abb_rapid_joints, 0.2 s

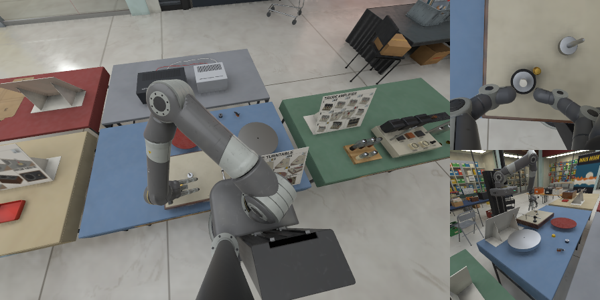R joints -37 61 40 123 95 -56 77, 245 396 134, 28 1 -96, 6 -100 1, 24, tips 0 -25 158, 30 124 157, 0 22 160, -30 122 159. Torso joints 978. Base. Head -10 63. Camera 3 146 1027, 45 -8 -89, -17 -98 0
MoveAbsJ [-37.2,61.1,39.7,123.4,95.1,-56.0,76.6], vmax, fine, tool0;
g_MoveTo 24.2;
Set_thumb [0.0,-25.1,158.0];
Set_index [30.3,124.2,157.0];
Set_middle [0.0,22.4,160.1];
Set_ring [-30.3,122.4,159.1];
Set_torso [977.8];
Set_base [0.0,0.0,0.0];
Set_head [-10.1,63.0];

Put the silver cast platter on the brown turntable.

MoveAbsJ [-37.2,60.6,39.9,123.5,96.0,-56.0,76.0], vmax, fine, tool0;
g_MoveTo 24.5;
Set_thumb [0.0,-25.2,157.4];
Set_index [30.3,124.2,156.8];
Set_middle [0.0,22.6,160.0];
Set_ring [-30.3,125.1,156.4];
